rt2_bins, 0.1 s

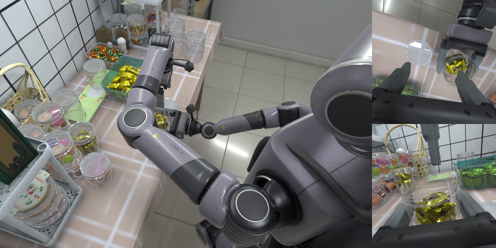R 523 240 55, 64 77 -1, 77 -64 1, 85. L 563 182 133, -1 0 -100, -78 63 0, 94. Camera -3 435 765, 51 -33 -79, -48 -88 6

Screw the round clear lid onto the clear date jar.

0 128 128 128 128 128 128 52 134 122 128 128 128 162 0
